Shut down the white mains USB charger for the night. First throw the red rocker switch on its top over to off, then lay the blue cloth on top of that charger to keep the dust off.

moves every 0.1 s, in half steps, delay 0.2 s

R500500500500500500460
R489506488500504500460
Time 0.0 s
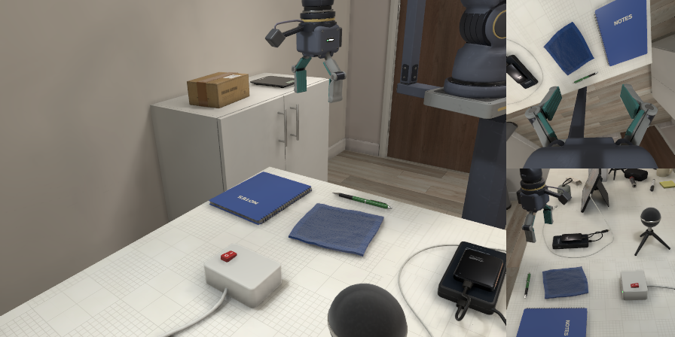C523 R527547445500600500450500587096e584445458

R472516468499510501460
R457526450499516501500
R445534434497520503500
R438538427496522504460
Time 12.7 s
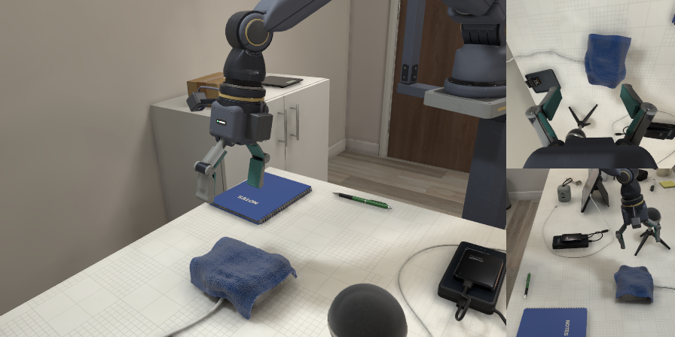C523 R486566382483598489563519575095e558484420

hold
hold
hold
hold
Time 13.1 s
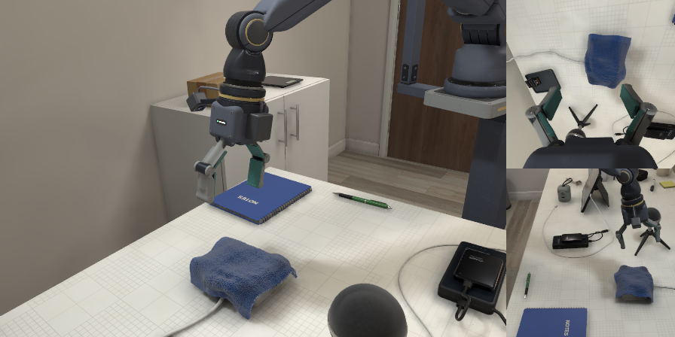C523 R486566382483598489563519575095e558484420

done
